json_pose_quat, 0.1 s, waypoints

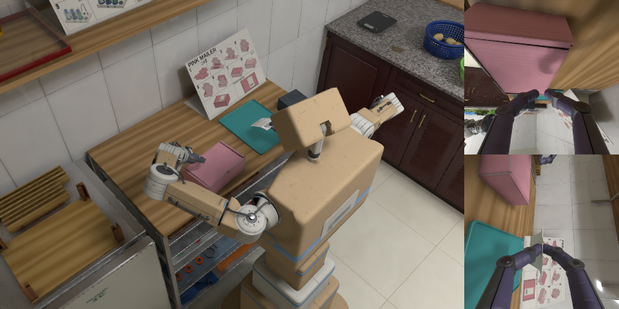R 394 -269 156, 88 46 -13, 15 0 99, 0, tips 0 -5 145, 0 6 146. L 501 64 132, 15 -66 -73, 98 22 0, 8, tips 0 13 146, 0 -12 147. Base. Camera -438 813 1484, 47 -47 -75, -71 -71 0
{"right": {"position": [0.394, -0.269, 0.156], "rotation": [0.320, 0.412, 0.629, 0.576], "gripper": 0.000, "thumb": [0.000, -0.005, 0.145], "index": [0.000, 0.006, 0.146]}, "left": {"position": [0.501, 0.064, 0.132], "rotation": [0.284, 0.582, 0.727, -0.229], "gripper": 0.008, "thumb": [0.000, 0.013, 0.146], "index": [0.000, -0.012, 0.147]}, "base": [0.000, 0.000, 0.000]}

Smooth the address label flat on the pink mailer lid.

{"right": {"position": [0.402, -0.206, 0.155], "rotation": [0.320, 0.411, 0.630, 0.576], "thumb": [0.000, 0.007, 0.139], "index": [0.000, -0.012, 0.136]}, "left": {"rotation": [0.285, 0.582, 0.725, -0.234], "thumb": [0.000, 0.012, 0.147]}}
